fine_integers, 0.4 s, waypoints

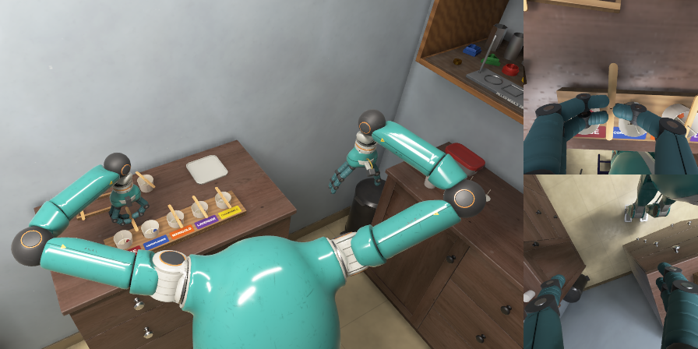R 283 -336 209, 0 0 -100, 0 100 0, 126, tips 0 -75 146, 12 74 147, -12 74 147. L 375 359 67, 0 1 -100, 33 -94 -1, 4, tips 0 11 130, 12 -10 131, -12 -10 130. Base. Camera -545 149 1099, 71 -16 -69, -19 -98 4
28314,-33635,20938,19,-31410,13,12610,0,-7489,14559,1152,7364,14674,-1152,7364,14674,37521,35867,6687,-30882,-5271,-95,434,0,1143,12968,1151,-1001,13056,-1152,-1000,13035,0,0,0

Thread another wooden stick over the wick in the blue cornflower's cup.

28298,-33623,20952,19,-31418,11,12610,0,-7487,14560,1151,7360,14675,-1152,7360,14675,33755,31508,7612,-30908,-5533,-26,0,0,903,12844,1152,-804,12976,-1152,-797,12928,0,-5,0
